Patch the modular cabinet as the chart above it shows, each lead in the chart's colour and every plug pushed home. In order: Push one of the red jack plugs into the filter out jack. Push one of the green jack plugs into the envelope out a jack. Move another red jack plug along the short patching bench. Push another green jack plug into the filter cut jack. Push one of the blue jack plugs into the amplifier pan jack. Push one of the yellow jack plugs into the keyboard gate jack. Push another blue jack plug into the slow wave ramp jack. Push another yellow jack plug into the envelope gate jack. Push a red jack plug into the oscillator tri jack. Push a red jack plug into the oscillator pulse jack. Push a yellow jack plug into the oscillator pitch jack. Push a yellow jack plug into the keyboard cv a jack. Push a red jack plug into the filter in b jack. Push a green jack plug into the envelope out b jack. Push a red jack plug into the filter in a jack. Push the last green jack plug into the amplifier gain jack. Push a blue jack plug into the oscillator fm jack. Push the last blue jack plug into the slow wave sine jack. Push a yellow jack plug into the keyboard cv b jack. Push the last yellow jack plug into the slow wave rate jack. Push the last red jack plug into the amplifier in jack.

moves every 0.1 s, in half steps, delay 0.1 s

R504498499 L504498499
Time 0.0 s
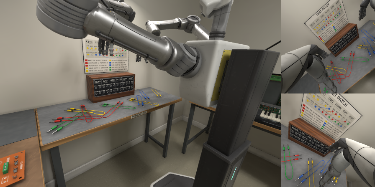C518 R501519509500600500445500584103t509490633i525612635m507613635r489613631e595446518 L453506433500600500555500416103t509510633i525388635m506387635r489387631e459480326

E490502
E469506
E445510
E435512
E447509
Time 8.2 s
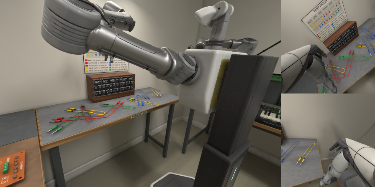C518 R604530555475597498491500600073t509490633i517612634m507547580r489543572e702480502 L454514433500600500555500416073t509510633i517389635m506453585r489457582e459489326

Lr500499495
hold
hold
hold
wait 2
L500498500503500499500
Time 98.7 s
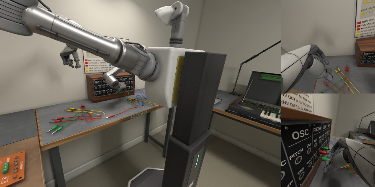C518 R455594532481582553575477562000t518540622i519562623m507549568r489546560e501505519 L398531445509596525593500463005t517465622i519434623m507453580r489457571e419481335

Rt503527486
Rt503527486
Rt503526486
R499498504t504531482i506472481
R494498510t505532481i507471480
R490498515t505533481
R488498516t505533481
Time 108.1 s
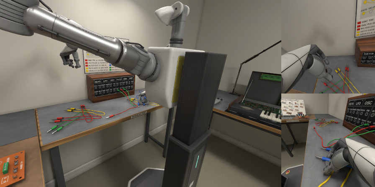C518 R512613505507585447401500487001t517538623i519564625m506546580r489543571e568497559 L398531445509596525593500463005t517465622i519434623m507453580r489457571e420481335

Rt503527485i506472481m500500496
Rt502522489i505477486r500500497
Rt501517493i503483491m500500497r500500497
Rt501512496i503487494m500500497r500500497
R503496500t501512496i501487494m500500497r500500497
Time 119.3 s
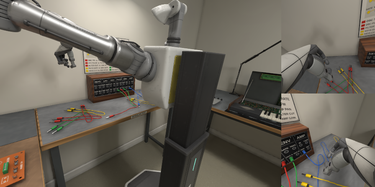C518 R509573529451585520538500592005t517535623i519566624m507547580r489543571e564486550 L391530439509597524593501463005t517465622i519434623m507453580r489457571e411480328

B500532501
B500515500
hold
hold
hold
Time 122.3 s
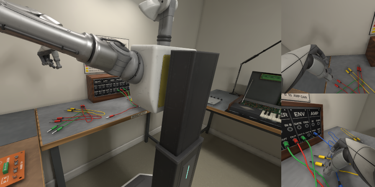C518 R490601522451585521536498593005t517535623i519566624m507547580r489543571e541509543 L380530429510597524593500463005t517465622i519434623m507453580r489457571e401480319

R468544512513492498500
R479544508510494498500
R492536503
R499524502
R502512501
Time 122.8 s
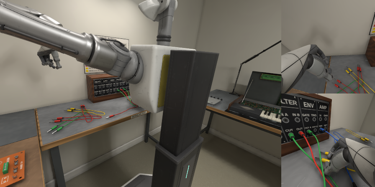C518 R484611525452584525531489594005t517535623i519566624m507547580r489543571e533517541 L380531429510597524593500463005t517465622i519434623m507453580r489457571e401480319

hold
R504502498497500500500
R503502497496500502500
R501500493492498503500
R501500490489496504500t500499500
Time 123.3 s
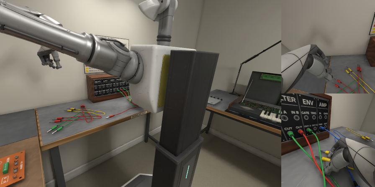C518 R484613524451584524532492595004t517536622i519566624m507547580r489543571e533519541 L380531429510597524593500463005t517465622i519434623m507453580r489457571e401480319

R501502490489494504500
R499502489492492503500t500498500i499500500
R501500490493492502500
R501500493497494500500
R501500496
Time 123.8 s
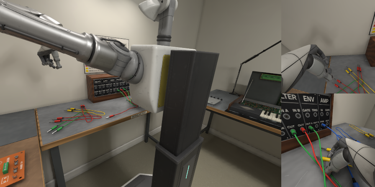C518 R483613522448585514526500596005t517535622i518567624m507547580r489543571e537517542 L380531429510597524593500463005t517465622i519434623m507453580r489457571e401480319

hold
hold
hold
R501498498t500503500i500496500
R501496498t501505500i501495500
Ri500500499
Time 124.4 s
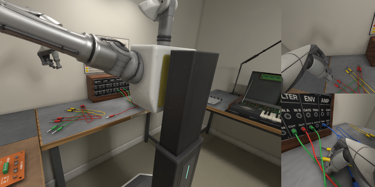C518 R483613521449585514526500597004t517536622i518566624m507547580r489543571e537517542 L380531429510597524593500463005t517465622i519434623m507453580r489457571e401480319

Rt500501500i500499499
R502494501t501510496i502488494m500500498r500500499
R504488501t502520491i504478489m500500496r500500497
R509480505500506503500t503528486i506472483
R513474509502512507500t503527487m500500497r500500497
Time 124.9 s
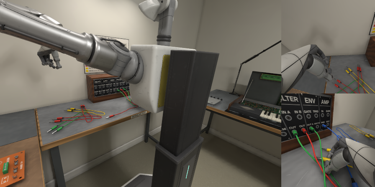C518 R483611521448585514526500597000t518539622i520562623m507547577r489543569e537516542 L380531429510597524593500463005t517465622i519434623m507453580r489457571e401480319

R518468510502522510500t503527486m500500497r500500497
R522462511505532512500t503527486m500500497r500500497
R523454510507540514500t503527486m500500497r500500497e484494494
R520444507508544515500t503527486m500500497r500501497e463478491
R514430499509538514500t503527486m500500497r500501497e452454485
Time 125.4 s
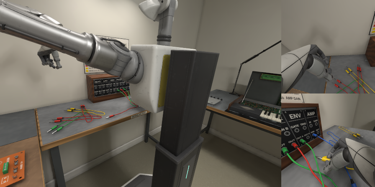C518 R488601525446578531550500587000t518539622i519561623m507547573r489543565e538514542 L380530429510597524593500463005t517465622i519434623m507453580r489457571e401480319

R506420487508528509500t503528486m500500497r500501497e446432480
R491418468t503528486m500500497e425408464
R473424455502506501500t503527486m500501498r500501498e409400447
R455442445t503527486m500501498e398406432
R442458439498504496500t503527486m500501499r500502499e394418415
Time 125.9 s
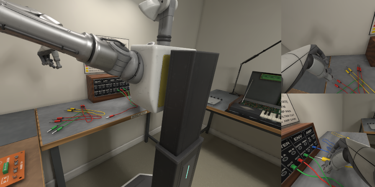C518 R485582518448573543564500577000t518539622i519561623m507548569r489545561e522496535 L380530429510597524593500463005t517465622i519434623m507453580r489457571e401480319

R432472438497506495500t503527486e405438417
R428482440495506493500t503527486e428472434
R425490443494506495500t503527486e441492446
R423496446492508493500t503527486e440488437
R420502449492508493500t503527486e440494435
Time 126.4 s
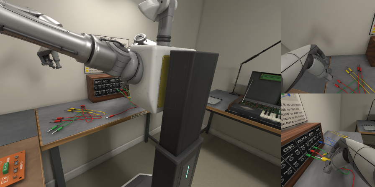C518 R466577503454577543568500573000t518539622i519561623m507548568r489547560e500484517 L380531429510597524593500463005t517465622i519434623m507453580r489457571e401480320

R419506450492508493500t503527486
R418512455491508495500t503527486
R418516460491506495500t503527486
R417522467493506496500t503527486
R416526474494506495500t503527486
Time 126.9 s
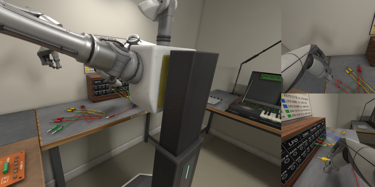C518 R444580492462583541574500568000t518539622i519561623m507548568r489547560e486487503 L380531429510597524593500463005t517465622i519434623m507453580r489457571e401480320

R415532484495506496500t503527486
R420536494496504499500t503527486
R432538507t503527486
R447536518t503527486
R466528521t503527486
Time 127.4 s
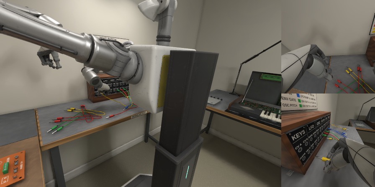C518 R424589490467586540577499564000t518539622i519561623m507548568r489547560e477500493 L379531429510597524593500463005t517465622i519434623m507453580r489457571e401480320

R479520518t503527486
R491510513t503527486
R498504509t502523489i504479487r500500499
R502500504t501517492i503484491m500501498r500501498
Rt501513495i502488494
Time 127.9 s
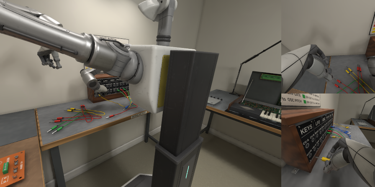C518 R419594493466585540576500564000t518539622i520561623m507548568r489547560e476505491 L380530429510597524593500463005t517465622i519434623m507453580r489457571e401480320

Rt501513495m500500499r499500500
R503498500t501513495m500500501r500500501
Rt502514494
Rt502515494i503487494m500500501r500500501
Rt502515493i503486493
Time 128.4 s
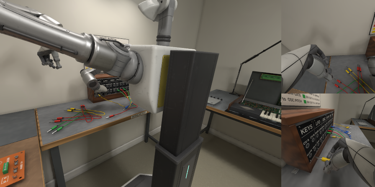C518 R419594493466585540576500565000t518539622i519562623m507549567r489547560e476505491 L380531429510597524593500463005t517465622i519434623m507453580r489457571e401480320

Rt501516493
Rt502516493i501485492
Rt502517493i501484492
Rt502517492i501484491
Rt502518492i501483491
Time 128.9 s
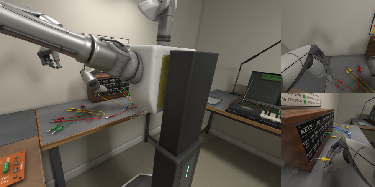C518 R419594493466585540576500565000t518539623i522561623m507549567r489547560e476505491 L380531429510597524593500463005t517465622i519434623m507453580r489457571e401480320

Rt503518491i500483490
Rt503518491
Rt503519491
Rt503519492
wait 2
R498498506495502496500
